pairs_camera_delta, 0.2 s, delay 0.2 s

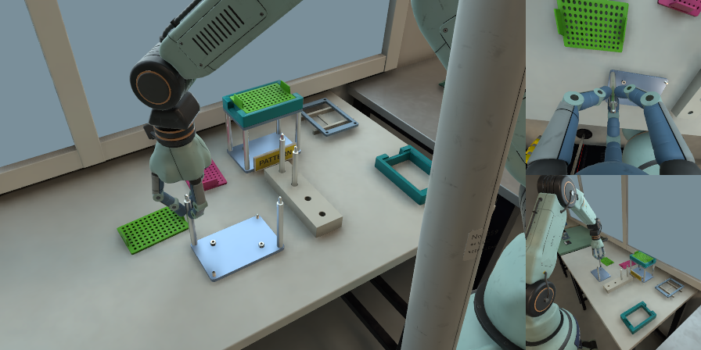R -127 57 773, 2 77 64, 99 -13 11, 6, tips 0 -12 146, 10 5 146, -9 5 146. Base. Camera 634, -2 -77 -64

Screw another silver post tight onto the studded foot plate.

rotation rx=+0.2 ry=+8.6 rz=+7.3 grip=-6 thumb thumb_x=+0 thumb_y=+11 thumb_z=-5 index index_x=-13 index_y=-8 index_z=-8 middle middle_x=+12 middle_y=-11 middle_z=-9
